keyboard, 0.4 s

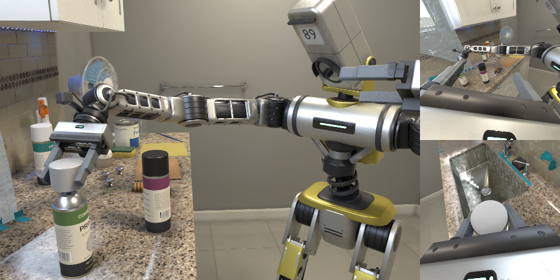R -280 250 625, -15 59 -80, -98 0 19, 63. L 262 75 622, -77 7 64, 60 42 68, 110. Camera 464, 0 27 96, 100 0 0

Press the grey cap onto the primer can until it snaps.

R> a1 f28 s3 x10
